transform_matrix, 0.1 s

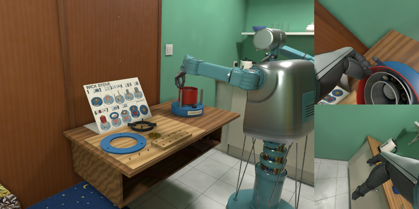R 424 -521 283, 0 0 -100, 88 -48 0, 96, tips 15 -12 123, 21 106 124, 4 106 125. L 671 167 182, -15 -6 -99, -97 -19 16, 0, tips 15 -40 123, 24 -50 125, 6 -51 124. Base. Camera -561 1283 538, 77 -56 -29, -58 -81 2
right matrix: 0.479 0.878 0.001 0.424 0.878 -0.479 0.000 -0.521 0.000 0.001 -1.000 0.283; gripper: 0.096; thumb: 0.015 -0.012 0.123; index: 0.021 0.106 0.124; middle: 0.004 0.106 0.125
left matrix: 0.196 -0.970 -0.147 0.671 -0.980 -0.189 -0.061 0.167 0.032 0.156 -0.987 0.182; gripper: 0.000; thumb: 0.015 -0.040 0.123; index: 0.024 -0.050 0.125; middle: 0.006 -0.051 0.124
base: 0.000 0.000 0.000

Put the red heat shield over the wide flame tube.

right matrix: 0.479 0.878 0.001 0.423 0.878 -0.479 0.000 -0.521 0.000 0.001 -1.000 0.283
left matrix: 0.198 -0.969 -0.150 0.671 -0.980 -0.191 -0.060 0.167 0.030 0.159 -0.987 0.178; thumb: 0.024 -0.082 0.096; index: 0.017 -0.029 0.113; middle: 0.004 -0.031 0.111
